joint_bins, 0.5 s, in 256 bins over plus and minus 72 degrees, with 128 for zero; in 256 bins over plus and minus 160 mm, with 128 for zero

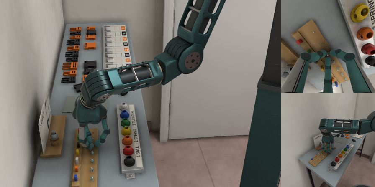R joints -57 16 76 -40 -88 -96, 357 293 28, 0 0 -100, -89 46 0, 12, tips 0 -14 153, 13 7 153, -13 7 153. Torso joints 769. Base. Camera -186 1033 738, 39 -77 -51, -89 -46 0

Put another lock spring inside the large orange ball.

128 128 127 128 129 129 0 128 132 127 124 125 127 133 126 127 128 128 128 128
